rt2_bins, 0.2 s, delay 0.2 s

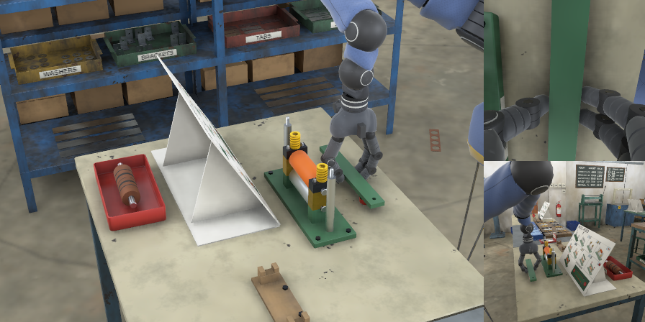R 503 -202 29, 1 0 -100, -99 17 -1, 32, tips 0 -28 177, 15 27 179, -15 27 179. Base. Camera 1438 1013 1034, -39 -75 -54, -87 48 -3

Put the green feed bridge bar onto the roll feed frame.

0 128 128 128 128 128 128 230 128 143 120 128 116 123 128 116 123 128 128 128
